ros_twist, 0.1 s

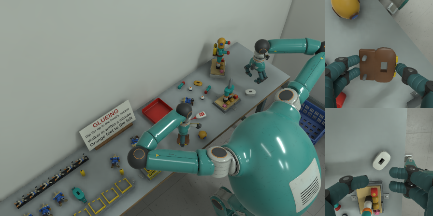R 358 -345 120, -1 -1 -100, -100 1 1, 29, tips 0 -24 130, 12 23 131, -12 22 130. L 356 181 67, 0 0 -100, -68 74 0, 58, tips 0 36 145, 12 -38 146, -12 -38 146. Base. Camera -266 797 1475, 47 -38 -80, -65 -76 -3

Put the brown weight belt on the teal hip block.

right_twist: {linear: {x: 0.000, y: 0.000, z: 0.000}, angular: {x: 0.00, y: 0.00, z: 0.00}}
right_gripper: {position: 0.029}
right_thumb: {thumb_x: 0.000, thumb_y: 0.000, thumb_z: 0.000}
right_index: {index_x: 0.000, index_y: 0.000, index_z: 0.000}
right_middle: {middle_x: 0.000, middle_y: 0.000, middle_z: 0.000}
left_twist: {linear: {x: 0.005, y: -0.031, z: 0.015}, angular: {x: 0.00, y: 0.00, z: 0.09}}
left_gripper: {position: 0.043}
left_thumb: {thumb_x: 0.000, thumb_y: 0.000, thumb_z: 0.000}
left_index: {index_x: 0.000, index_y: 0.000, index_z: 0.000}
left_middle: {middle_x: 0.000, middle_y: 0.000, middle_z: 0.000}
cmd_vel: {linear: {x: 0.000, y: 0.000}, angular: {z: 0.00}}
